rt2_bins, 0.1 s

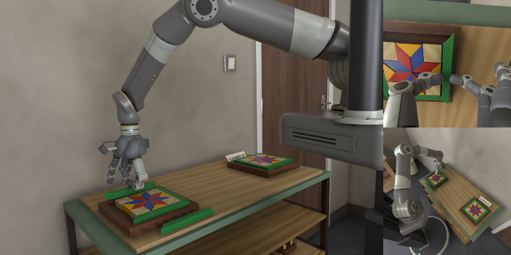R 487 475 870, 0 3 -100, 97 26 1, 12, tips 0 -20 158, 30 110 167, 0 15 160, -30 110 168. Base. Camera -400 635 1182, 91 -39 -14, -40 -92 -5

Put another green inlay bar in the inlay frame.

0 126 128 127 128 128 128 255 128 128 128 128 128 128 128 128 128 128 128 128 128 128 128
